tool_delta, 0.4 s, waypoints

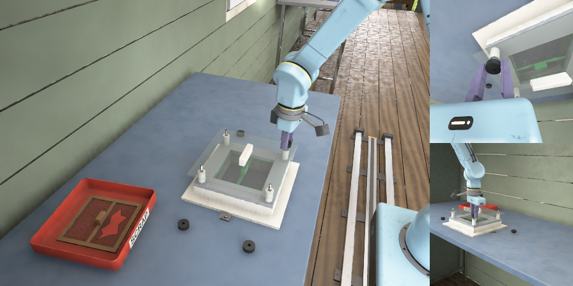R 182 486 674, 0 100 -1, -55 0 -84, 26. Base. Camera 585, 0 58 81, 100 0 0

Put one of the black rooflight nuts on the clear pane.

R488494501501500608474 B500500500
